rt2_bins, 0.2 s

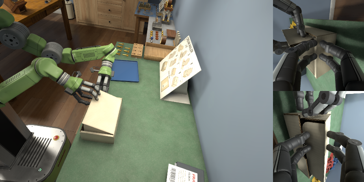R 549 49 931, 79 -1 -61, 61 -1 79, 36, tips 18 -26 146, 18 26 146, -18 26 146, -18 -27 146. L 566 123 895, -1 -82 -57, 1 57 -82, 4, tips 18 9 147, 18 -11 147, -18 -10 147, -18 9 146. Base. Camera 734 -432 1495, 3 71 -70, 99 8 12

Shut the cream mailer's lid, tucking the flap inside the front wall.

0 127 128 127 128 127 128 212 128 128 128 128 128 128 128 128 128 128 128 128 128 128 128 128 128 128 255 128 128 128 128 128 128 128 129 128 128 128 128 128 128 128
